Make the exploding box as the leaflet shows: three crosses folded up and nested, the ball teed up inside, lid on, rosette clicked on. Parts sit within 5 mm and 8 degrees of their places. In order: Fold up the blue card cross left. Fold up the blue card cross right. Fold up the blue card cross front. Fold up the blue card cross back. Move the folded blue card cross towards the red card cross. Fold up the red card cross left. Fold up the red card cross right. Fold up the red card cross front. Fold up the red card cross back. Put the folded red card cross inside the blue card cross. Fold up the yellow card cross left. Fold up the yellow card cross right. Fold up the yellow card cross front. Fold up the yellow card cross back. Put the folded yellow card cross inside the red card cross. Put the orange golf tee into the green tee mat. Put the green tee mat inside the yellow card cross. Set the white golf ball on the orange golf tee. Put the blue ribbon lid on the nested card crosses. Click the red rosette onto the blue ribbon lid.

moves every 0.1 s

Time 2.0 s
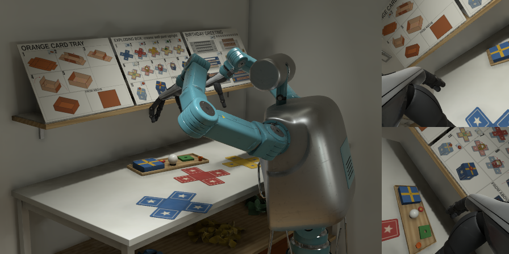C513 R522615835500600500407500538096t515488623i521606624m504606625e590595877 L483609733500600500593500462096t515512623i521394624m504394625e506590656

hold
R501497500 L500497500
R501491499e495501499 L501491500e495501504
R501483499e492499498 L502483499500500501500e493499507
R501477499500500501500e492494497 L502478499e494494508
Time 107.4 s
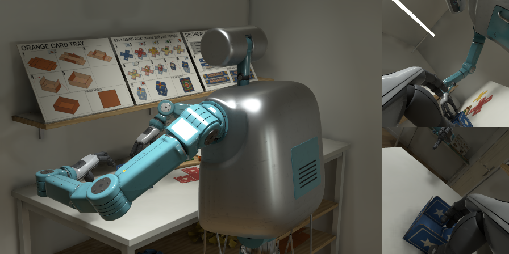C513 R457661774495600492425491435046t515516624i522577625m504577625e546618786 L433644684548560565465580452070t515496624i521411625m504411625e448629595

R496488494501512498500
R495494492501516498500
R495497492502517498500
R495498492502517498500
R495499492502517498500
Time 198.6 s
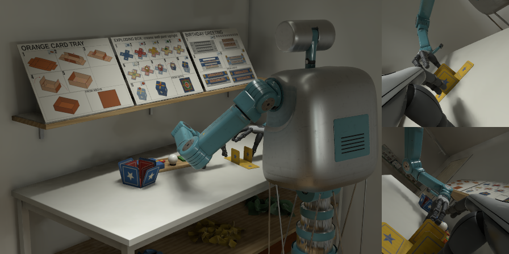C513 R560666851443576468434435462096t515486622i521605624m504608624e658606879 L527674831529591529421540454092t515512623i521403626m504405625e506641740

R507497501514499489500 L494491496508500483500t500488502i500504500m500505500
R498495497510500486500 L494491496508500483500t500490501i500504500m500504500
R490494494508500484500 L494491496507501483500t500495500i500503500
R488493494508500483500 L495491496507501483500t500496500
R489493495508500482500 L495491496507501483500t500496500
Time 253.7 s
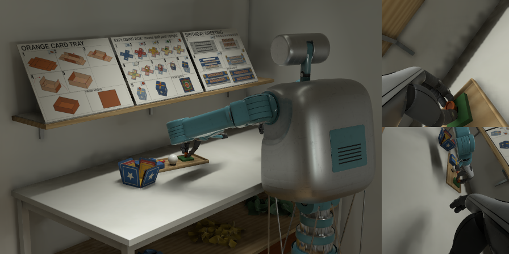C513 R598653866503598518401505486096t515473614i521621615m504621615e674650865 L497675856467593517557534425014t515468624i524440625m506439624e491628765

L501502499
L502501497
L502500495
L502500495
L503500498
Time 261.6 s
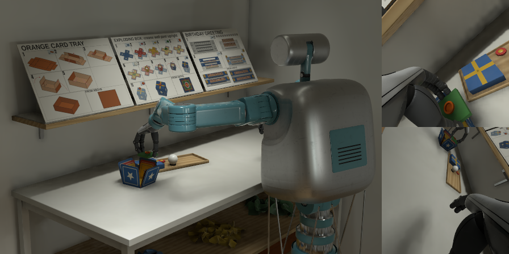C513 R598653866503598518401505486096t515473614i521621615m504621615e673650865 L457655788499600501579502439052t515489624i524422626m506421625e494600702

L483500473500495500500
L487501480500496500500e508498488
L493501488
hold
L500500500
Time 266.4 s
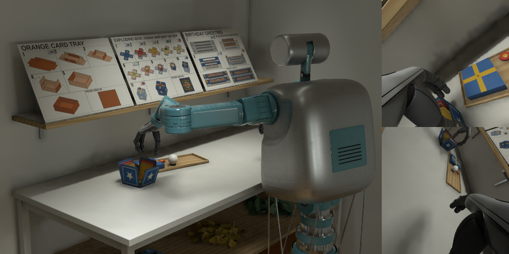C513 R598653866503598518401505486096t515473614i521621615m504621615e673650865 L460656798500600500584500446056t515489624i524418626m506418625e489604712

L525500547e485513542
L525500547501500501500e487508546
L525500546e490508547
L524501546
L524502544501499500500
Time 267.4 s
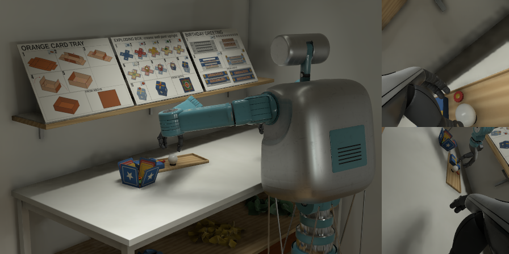C513 R598653866503598518401505486096t515473614i521621615m504621615e673650865 L481664835497600501585503447056t515489624i524418626m506418625e484616750

hold
hold
hold
hold
L501508500
L503515500501500501500
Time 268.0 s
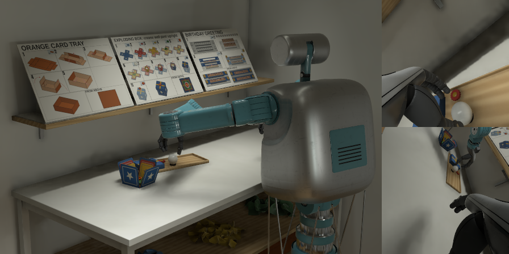C513 R598653866503598518401505486096t515473614i521621615m504621615e673650865 L481667835497600501585503447056t515489624i524418626m506418625e484617750

L504519500
L503518500
L501515500
L500511500
hold
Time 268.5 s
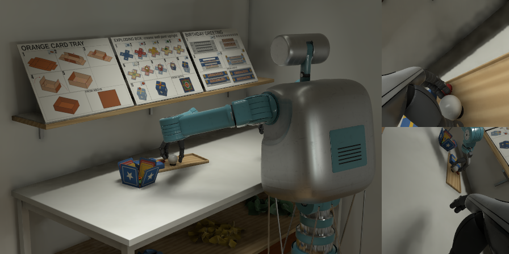C513 R598653866503598518401505486096t515473614i521621615m504621615e673650865 L482675835497600502585504447056t515489624i524418626m506418625e485621750

hold
L500500500
hold
Lt500497500i500502500m500503500
Lt500491500i500508500m500508500
Lt500488500i500512500m500512500
Lt500489500i500511500m500511500
Lt500497499i500502499m500502499
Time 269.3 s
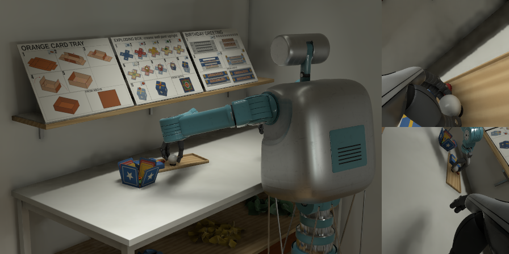C513 R598653866503598518401505486096t515473614i521621615m504621615e673650865 L482675835497600502585504447038t515480625i524427626m506427626e485621750

Lt500494499i499501499m500501499
L500499500t500489498i499503499m500503499
L500490500t500490498m500504499
L500479500t501490498i500506499m500506499e497488500
L500467500
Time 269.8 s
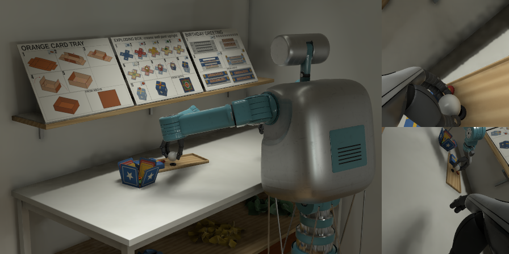C513 R598653866503598518401505486096t515473614i521621615m504621615e673650865 L482671835497600502585504447037t515479624i524427625m506427625e485619750

L499458498
L494458489500501499500
L488465477
L481479465499501500500
L477493457499502500500
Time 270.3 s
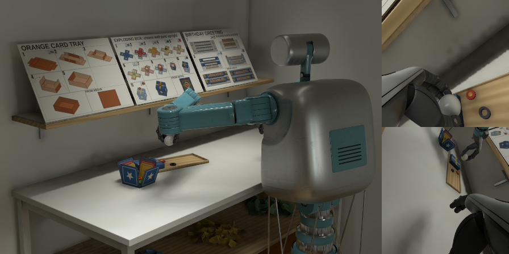C513 R598653866503598518401505486096t515473614i521621615m504621615e673650865 L479653829497600502584504446037t516479624i524427625m506427625e483611740

L475500454
L475501454500501499500
L475501454
L475501453
L475500454499501500500
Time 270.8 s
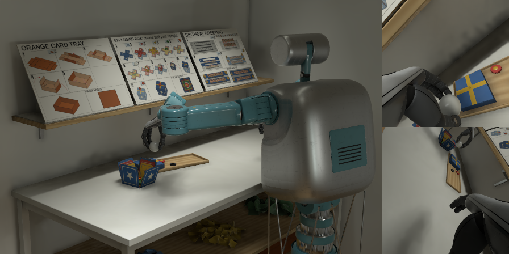C513 R598653866503598518401505486096t515473614i521621615m504621615e673650865 L463653801498600502583503445037t516479624i524427625m506427625e488605713

L476500456
L478500461
L482501467
L486500474500501500500
L489500480
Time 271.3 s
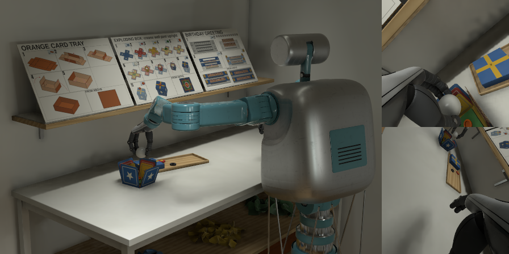C513 R598653866503598518401505486096t515473614i521621615m504621615e673650865 L452653782498600501582503443037t516479624i524427625m506427625e497598698

L494500488
hold
hold
hold
L500509500
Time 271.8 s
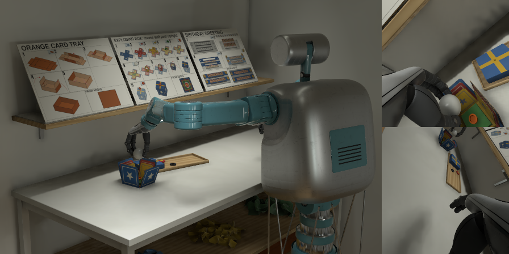C513 R598653866503598518401505486096t515473614i521621615m504621615e673650865 L451653779498600501582503443037t516479624i524427625m506427625e498597696

L500519500
L500527500
L500530500
L500528500
L500524500
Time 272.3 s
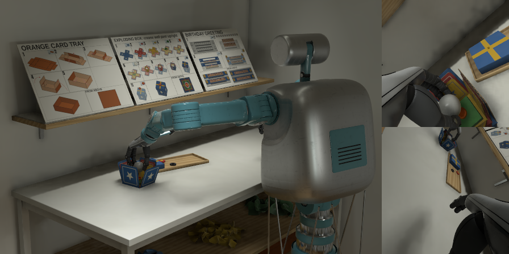C513 R598653866503598518401505486096t515473614i521621615m504621615e673650865 L451667779498600501582502443037t516479624i524427625m506427625e497598698

L500518500
L500512500
hold
L500502500
hold
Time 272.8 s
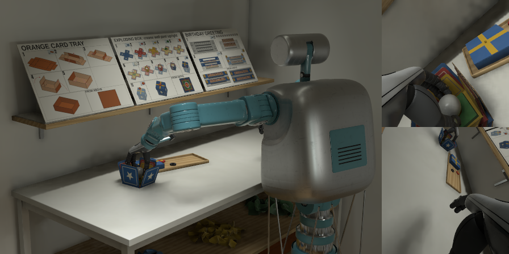C513 R598653866503598518401505486096t515473614i521621615m504621615e673650865 L451672779498600501582502443037t516479624i524427625m506427625e496600700

hold
Lt501492499i499504500m500505499
Lt500497500i500501500m500502500
Lt500501500i500499500m500499500
Lt500501500i500499500m500498500
Lt500502500i500498500m500498500
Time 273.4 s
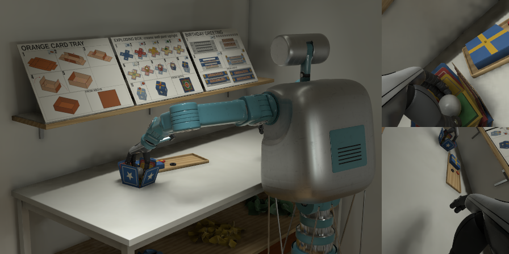C513 R598653866503598518401505486096t515473614i521621615m504621615e673650865 L451672779498600501582502443040t516481624i524426625m506426626e496600700

Lt500502500i500497500m500497500
Lt500503500i500496500m500497500
Lm500497500
hold
hold
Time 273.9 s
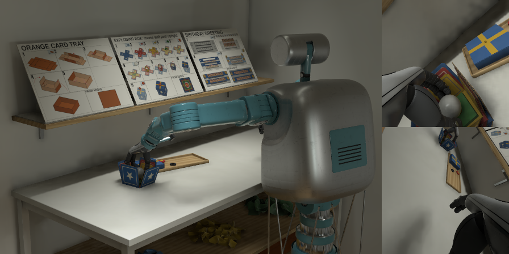C513 R598653866503598518401505486096t515473614i521621615m504621615e673650865 L451672779498600501582502443047t515484624i524422625m507422626e496600700

L500498500
L500492500
L500484500
L500475500e504499494
L500469500
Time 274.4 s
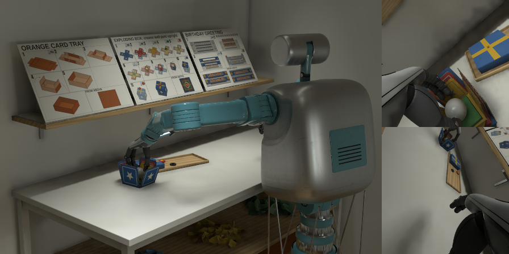C513 R598653866503598518401505486096t515473614i521621615m504621615e673650865 L451667779498600501582502443047t515484624i524422625m507422626e497599698

L500471500t500501500
L500478500
L500487500
hold
hold
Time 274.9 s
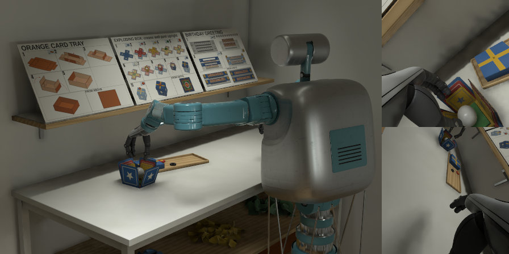C513 R598653866503598518401505486096t515473614i521621615m504621615e673650865 L451655779498600501582503443048t515485624i524422625m507422626e498598696

hold
Lt500502500i500497500m500499500
Lt500513501i499483498m500491499
Lt497531497i498465492m499477497
Lt498541488i497457484m498460489
Lt501536483m498462486
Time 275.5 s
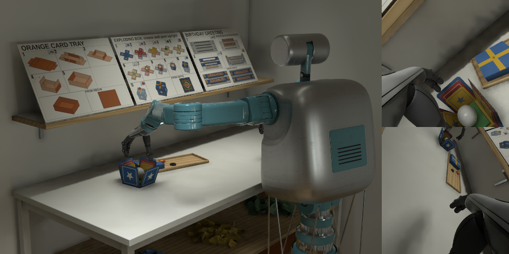C513 R598653866503598518401505486096t515473614i521621615m504621615e673650865 L451656779498600501582502443096t513520619i522382615m505390620e498598696

Lt501523484i499481488m498476489
Lt501510490m499486491
Lt500504495
hold
L501502499501500501500t500496505i500505505m500503504
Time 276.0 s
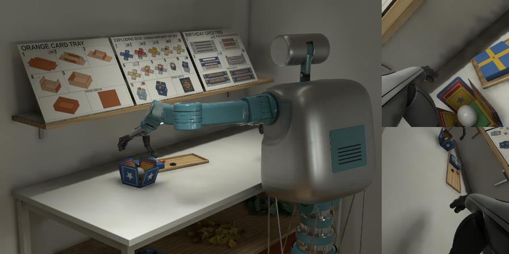C513 R598653866503598518401505486096t515473614i521621615m504621615e673650865 L451656779498600502582503443096t515536606i522370607m504370608e498598696

L503506498503501504500t500494505i499505503m500503502
L505508496504502506500t500499501i500501501m500501501
L506508496505502506500t500498502i500503502m500502501
L505510498504501504500t500489507i500509506m500506503
L503512499t500499501i500500501m500500501
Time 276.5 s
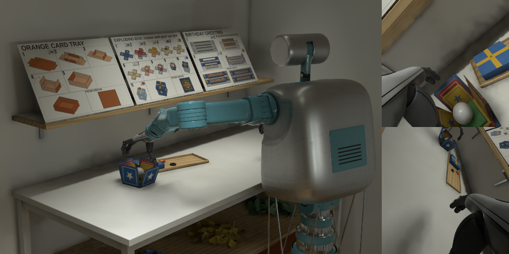C513 R598653866503598518401505486096t515473614i521621615m504621615e673650865 L453660778489599508580514442096t515527614i521379613m504376613e501596693

L501512500t500492504i500505502m500503501
L500510500t500505497i500496498m500498500
L498507501
L494503504
L491501506499500499500
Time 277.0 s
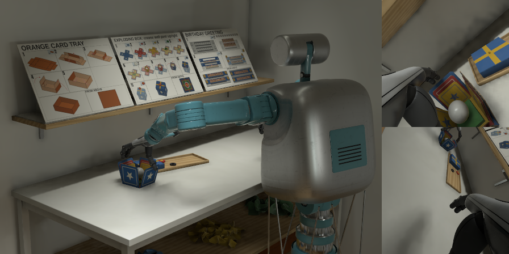C513 R598653866503598518401505486096t515473614i521621615m504621615e673650865 L451664779490599508580513442096t515531611i521375612m504374613e500597694

L490501507497500497500
L491503506495500494500
L495506504495500492500
L498506501495500493500
L500503500
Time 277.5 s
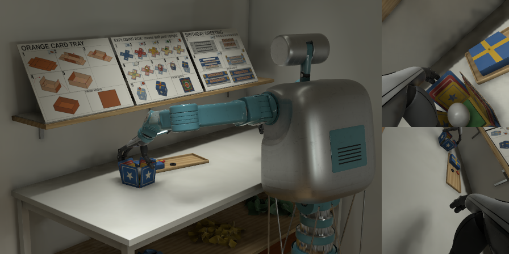C513 R598653866503598518401505486096t515473614i521621615m504621615e673650865 L449666781501600500581500441096t515532611i521375612m504374613e495600700

hold
hold
L501499499t500495504i500507505m500506505
L503497498t500491507i500512509m500512509
L503496497t500489507i500513509m500513509
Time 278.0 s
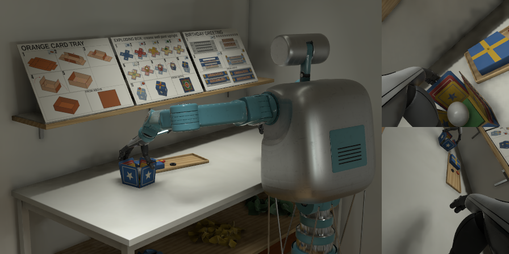C513 R598653866503598518401505486096t515473614i521621615m504621615e673650865 L450666780500600500581500441096t515526616i521383618m504382619e496600700

L503496498i500513508m500514508
L502496499t500495503i500514506m500514505
L500496500t500496502i500515504m500513503
L500497500t500495503i500512502m500511501
L500497500t500492504i500506500m500505500
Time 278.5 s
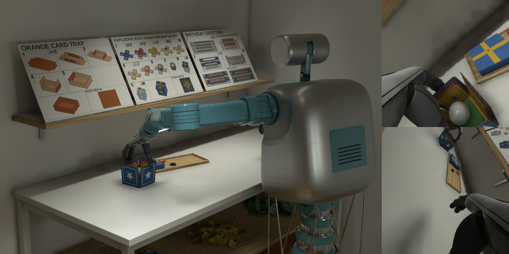C513 R598653866503598518401505486096t515473614i521621615m504621615e673650865 L450664779500600500581500441096t515517621i521404626m504402626e496599699

L500497500t500488504i500503500m500504500
L500498500t500486503m500503500
L500499500t500493502m500501500
Lt501485503i500511501m500505500
Lt501471503i499522500m500511499
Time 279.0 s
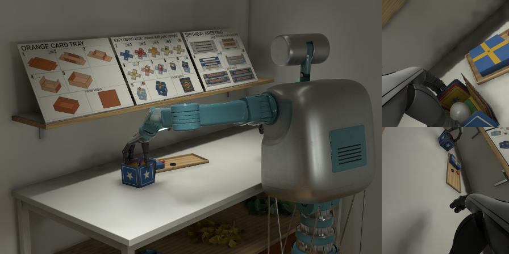C513 R598653866503598518401505486096t515473614i521621615m504621615e673650865 L450663780500600500581500441074t515498627i521411626m504407626e496599699

Lt502459499i499528498m500515499
L500499500t502467496i500521497m500512499
Lt501484494i500513497m500510499
Lt501478490i500528494m500527497
L500500500t501487494i500524496m500522498
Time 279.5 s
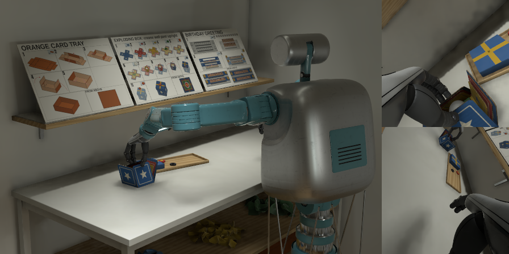C513 R598653866503598518401505486096t515473614i521621615m504621615e673650865 L450663780500600500581500441027t515474625i522433626m504431625e497599699

Lt501492497i499518497m500513500
Lt501490498i499511498m500505500
Lt501491499i499506499m500502500
Lt500496500i500502500m500500499
Lt500499500i501499500m500499500
Lt500500499i501498500m500498500
Li500498500m500497500
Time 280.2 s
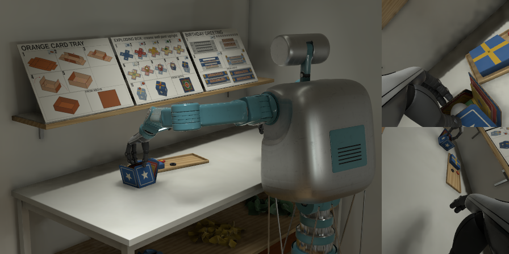C513 R598653866503598518401505486096t515473614i521621615m504621615e673650865 L450663780500600500581500441031t515481626i522436627m504434625e497599698

Lt500501500i500497500m500497500
Lt500504500i500493499m500494500
Lt500510500i500486499m500489500
Lt500513499i499483499m500485500
Lt500515500i499482500m500483500
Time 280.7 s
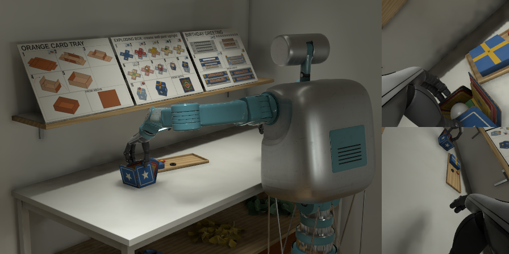C513 R598653866503598518401505486096t515473614i521621615m504621615e673650865 L450663779500600500581500441053t515490625i522421626m504422626e497599699

Lt500515500i499483500m500482500
Lt501516499i500483500m500482500
Lt501516496i500486499m500482499
Lt500517493i500484494m500483496
Lt500516491i500483491m500483492
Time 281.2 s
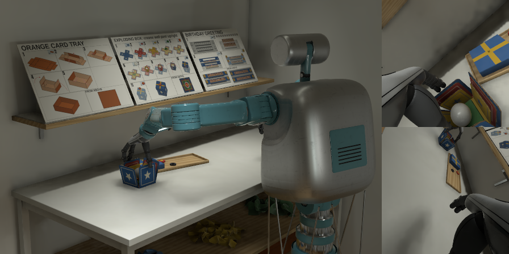C513 R598653866503598518401505486096t515473614i521621615m504621615e673650865 L450663780500600500581500441096t515515622i521395624m504393625e497599699

Lt497512493i500485492m500488493
Lt500505497i500488493
Li500492494
Li500495496
Li500496497
Li501497497
Li501496497
Li501496497
Li500496497
Li500496497
Li500496497
Li500496497
Li500496497
Li500497497
Li500497497
Li500497497
Li500496497
Li500496497
Li501496497
Li501496497
Li501496497
Li500496497
Li500496497
Li500496497
Li500496497
Li500496497
Li500496497
Li500496497
Li500497497
Li500497497
Li500497497
Li501496497
Li501496497
Li501496497
Li500496497
Li500496497
L500499500i500496497
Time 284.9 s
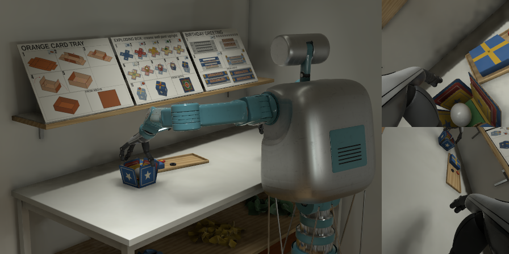C513 R598653866503598518401505486096t515473614i521621615m504621615e673650865 L450663780500600500581500441096t515525616i521383619m504381618e497599699

L500497500i500496497
L500491500i500496497
L500486500500497500500i500496497
L500489500500480500500i500496497
L500496500500461500500i500496497
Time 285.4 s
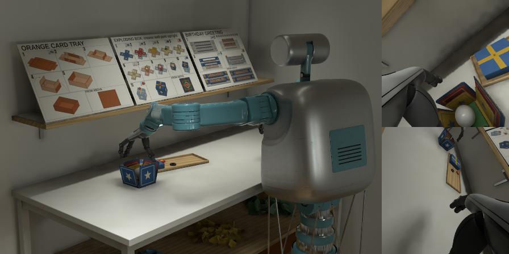C513 R598653866503598518401505486096t515473614i521621615m504621615e673650865 L450658779501600500587499451096t515525616i521383619m504381618e496599699

L499500501500450500500i500496497
L500501501500448500500i501497497
L500500500500447500500i501497497
L500500500499447500500i500497497e482514544
L500500501499451500500i500496497
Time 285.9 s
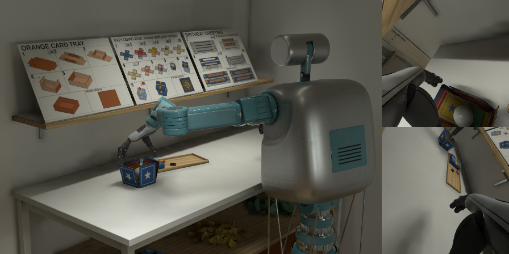C513 R598653866503598518401505486096t515473614i521621615m504621615e673650865 L450658779501600502590498543096t515525616i521383619m504381618e487607717

L500500501499456501500i500496497
L501502500499466500500i500496497e493501529
L501501500499482500500i500496497
L500499501499495500500i500496497
Li501496497
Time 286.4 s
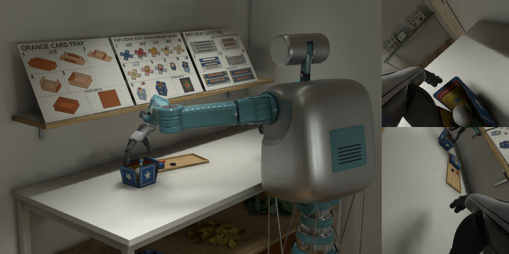C513 R598653866503598518401505486096t515473614i521621615m504621615e673650865 L450658780500600501559500581096t515525616i521383619m504381618e484608730

L500501500i501496497
Li501496497
L500501500i500496497
L500501501i500496497
L501501501i500497497
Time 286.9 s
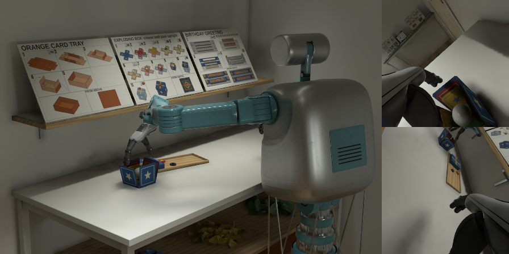C513 R598653866503598518401505486096t515473614i521621615m504621615e673650865 L450659780500600500559500581096t515525616i521383619m504381618e484608730

L501501501i500497497
Li500496497
L500501500i500496497
L500501500i500496497
Li500496497
L500501501i500496497
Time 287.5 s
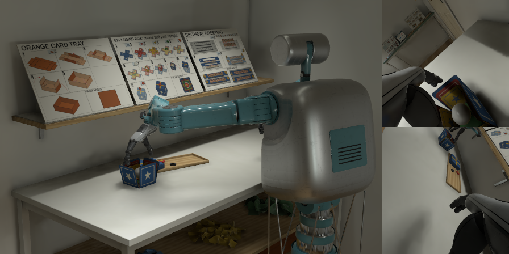C513 R598653866503598518401505486096t515473614i521621615m504621615e673650865 L451659780500600500559500581096t515525616i521383619m504381618e484608730

Li500496497
L501504500i501496497
L501511500i501496497
L500514500i501497497
L500513500i500496497
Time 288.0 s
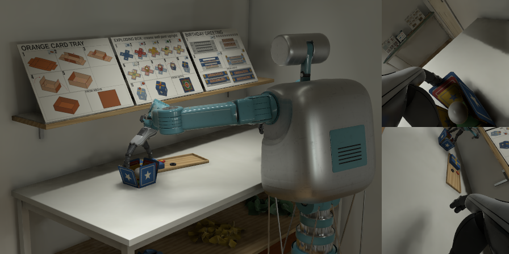C513 R598653866503598518401505486096t515473614i521621615m504621615e673650865 L451662780499600500559500581096t515525616i521381618m504379617e484609730

L501511501i500497496
Lm500506503
Li500498498m499510505
Li500501500m500510504
Li500503501m500507502
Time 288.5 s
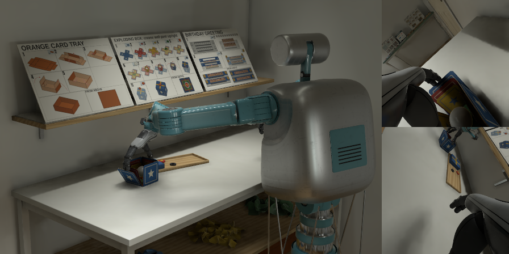C513 R598653866503598518401505486096t515473614i521621615m504621615e673650865 L451665780499600500559501581096t515526615i521380616m504379617e484610731

Lm500507502
Lt500498500m500507502
Lt500499500m500504501
L499500500t500495502i500503501
L498499499m500503501
